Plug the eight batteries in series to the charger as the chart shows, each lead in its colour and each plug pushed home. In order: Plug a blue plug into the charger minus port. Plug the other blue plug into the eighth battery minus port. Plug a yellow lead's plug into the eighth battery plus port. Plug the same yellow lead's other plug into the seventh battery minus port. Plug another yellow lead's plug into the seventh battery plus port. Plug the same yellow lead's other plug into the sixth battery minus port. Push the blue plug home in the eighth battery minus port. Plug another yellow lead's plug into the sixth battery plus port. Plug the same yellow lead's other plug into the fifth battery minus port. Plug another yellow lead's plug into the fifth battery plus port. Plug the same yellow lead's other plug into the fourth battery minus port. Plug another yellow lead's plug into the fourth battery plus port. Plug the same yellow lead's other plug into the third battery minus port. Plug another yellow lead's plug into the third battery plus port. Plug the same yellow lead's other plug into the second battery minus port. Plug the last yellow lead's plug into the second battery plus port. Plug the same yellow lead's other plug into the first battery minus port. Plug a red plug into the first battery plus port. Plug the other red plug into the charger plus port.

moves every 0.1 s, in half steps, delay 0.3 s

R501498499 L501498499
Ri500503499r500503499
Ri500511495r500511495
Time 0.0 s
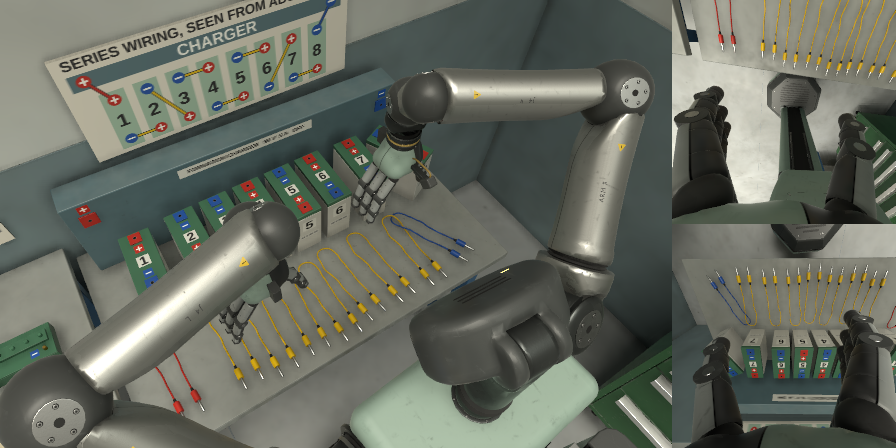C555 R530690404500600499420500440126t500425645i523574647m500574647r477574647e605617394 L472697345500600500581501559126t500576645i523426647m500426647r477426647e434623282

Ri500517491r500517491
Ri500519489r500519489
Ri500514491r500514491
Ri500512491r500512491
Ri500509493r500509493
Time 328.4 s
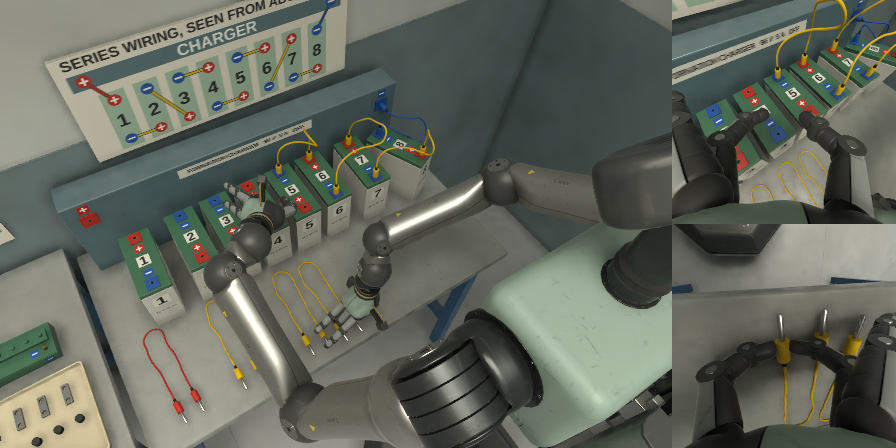C555 R516793378484598488420481444012t500483629i523600632m500513631r477599633e590691413 L467721423505553585599506490034t500527645i523397629m500475647r477400631e492721305

Ri500497502m500487493r500494504
Ri500497502r500495504
Rm500486492r500493504
Ri500497502r500493504
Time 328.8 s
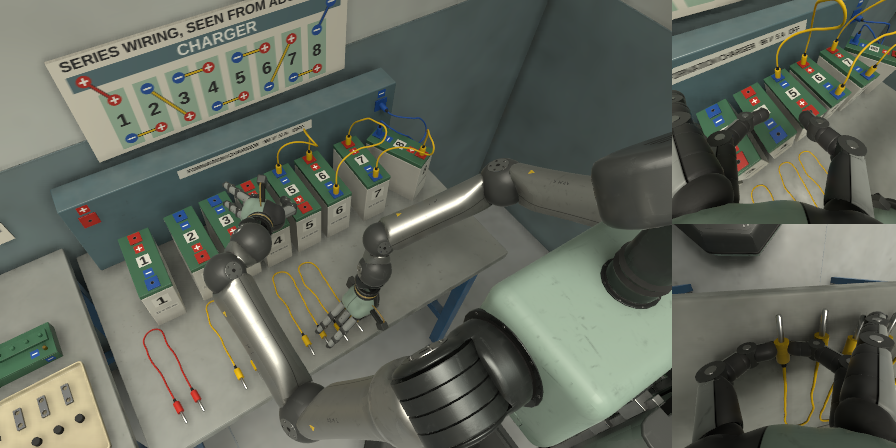C555 R516793378484598488420480444009t500484628i523592638m500511630r477593637e590691413 L467721423505553585599506490034t500527645i523397629m500475647r477400631e492721305

R503496500
R503478500i500497502r500493504
R503456500
R501440499r500493504
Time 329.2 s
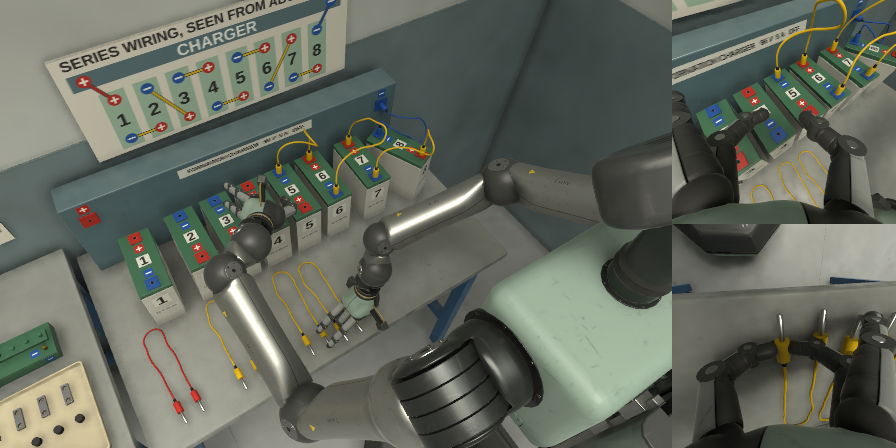C555 R516793378484598488420480444009t500485629i523589640m500511630r477590639e590691413 L467721423505553585599506490034t500527645i523397629m500475647r477400631e492721305

R501432499499500501500
R499418499497502506500e510462531
R499406499495502509500
R500396497493502510500
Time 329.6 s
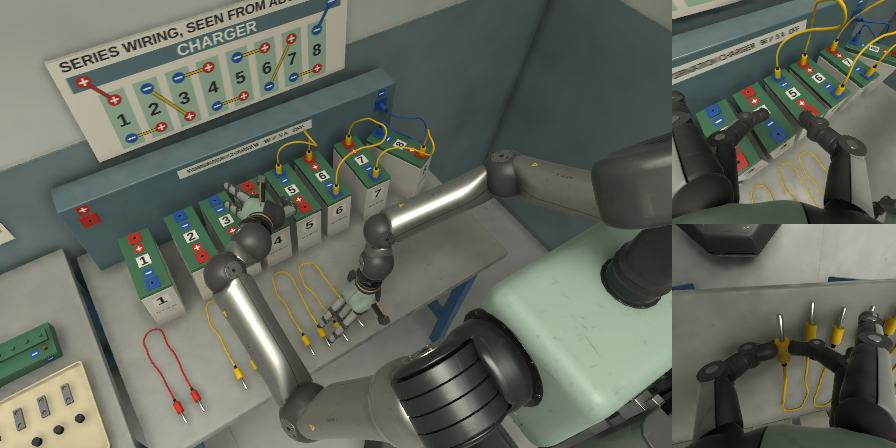C555 R516783378484598488420480444009t500485629i523587642m500511630r477582643e590688415 L467721423505553585599506490034t500527645i523397629m500475647r477400631e492721305

R500392497492504512500 L506500497
R499390499492504512500 L512512484500502500500
R497388497492502512500 L520528470
R498390496492502512500e517448526 L531546455500502500500
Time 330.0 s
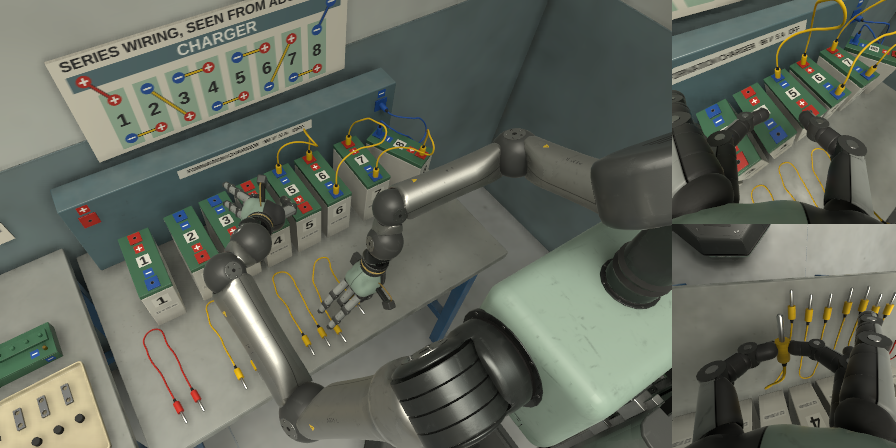C555 R515763378477596485420472446009t500485629i523586642m500511630r477580644e594680423 L467721423505553585599506490034t500527645i523397629m500475647r477400631e492721305

R497390497492502512500e517428529 L539556443500504500500
R498390496492502512500e515428525 L542560440
R499392499492502512500 L542562440501502501500
R499394499492502512500 L542564440501504501500
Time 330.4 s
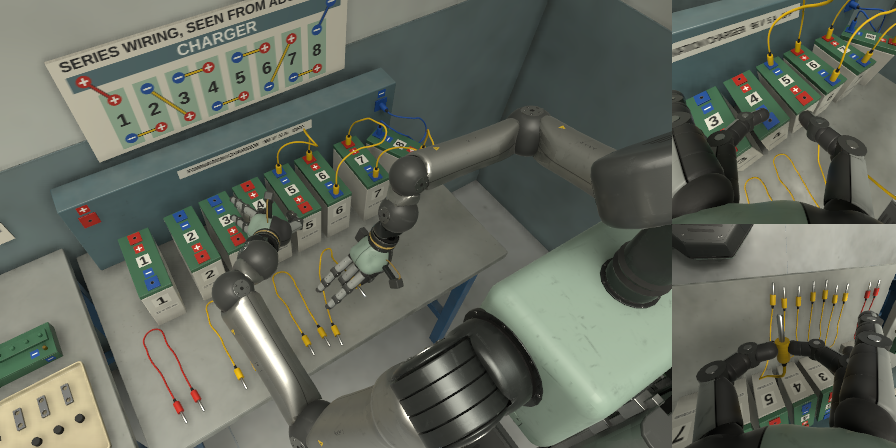C555 R514739378468593480422462450009t500485629i523586642m500511630r477580644e599670429 L472729416507553585599506488034t500527645i523397629m500475647r477400631e496724298

R499398499493504510500 L540564439499504501500
R501414499495502506500e510442510 L540564439500504500500
R501430499496500504500e507438510 L540562439500504500500
R501438499e506446503 L541562438
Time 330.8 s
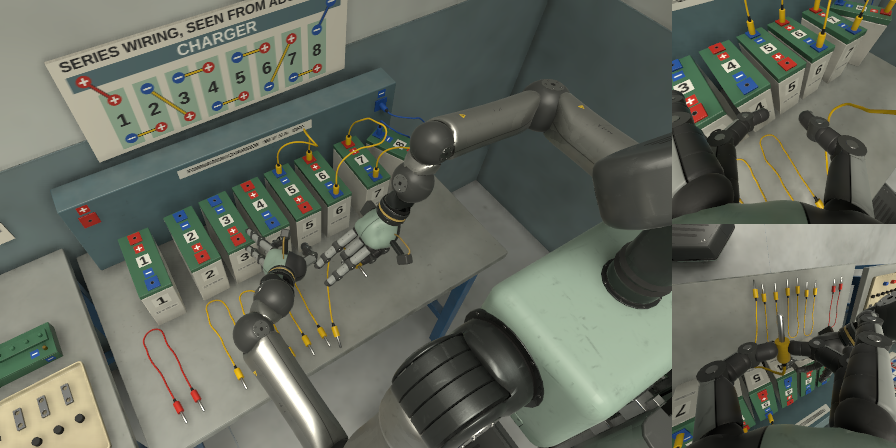C555 R513713377459588475425452454009t500485629i523586642m500511630r477580644e604655434 L481745401509553584599507485034t500527645i523397629m500475647r477400631e511729279

R501438499e501446499 L543562439500502500500
R501438499e503436497 L540560442500504500500
R503440500e504442496 L536556446
R503450506 L529546456500502500500
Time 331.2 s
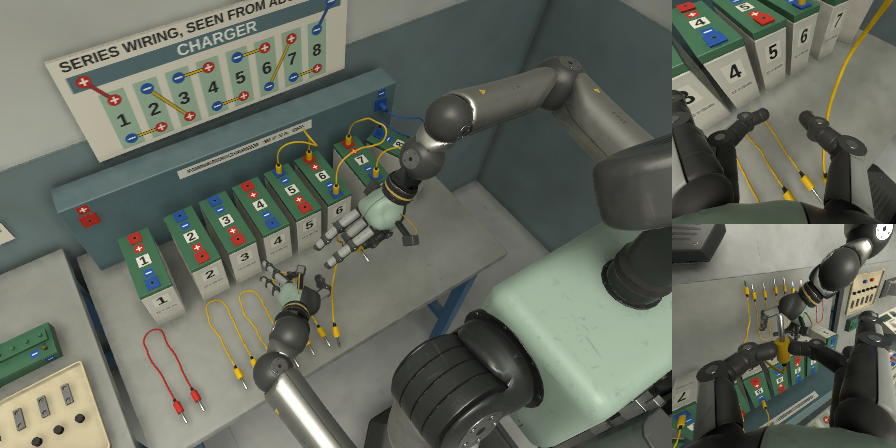C555 R513701377457586474426450455009t500485629i523586642m500511630r477580644e605646435 L489757389511553584598506483034t500527645i523397629m500475647r477400631e521729269

R505460513 L524532468
R507486522 L513516482
R508508527
R505512518
